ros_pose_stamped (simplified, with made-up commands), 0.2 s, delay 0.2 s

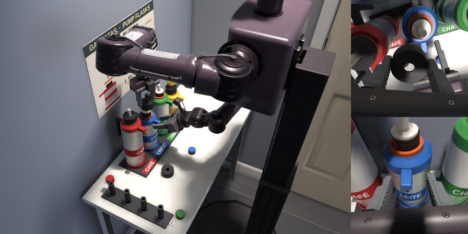R 420 15 177, 87 2 -49, 3 -100 0, 50. L 453 50 309, 0 0 -100, -36 -93 0, 53. Base. Camera -117 863 1111, 35 -65 -67, -88 -47 0
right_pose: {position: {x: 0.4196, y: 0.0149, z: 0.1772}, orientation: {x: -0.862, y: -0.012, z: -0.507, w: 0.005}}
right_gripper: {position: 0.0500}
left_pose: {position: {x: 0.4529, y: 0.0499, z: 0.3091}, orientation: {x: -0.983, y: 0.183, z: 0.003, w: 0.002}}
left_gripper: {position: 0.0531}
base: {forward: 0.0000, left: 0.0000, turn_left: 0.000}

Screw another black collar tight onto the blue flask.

right_pose: {position: {x: 0.4193, y: 0.0146, z: 0.1775}, orientation: {x: -0.862, y: -0.013, z: -0.508, w: 0.004}}
left_pose: {position: {x: 0.4825, y: 0.0154, z: 0.2972}, orientation: {x: -0.992, y: 0.128, z: -0.002, w: -0.001}}
left_gripper: {position: 0.0433}
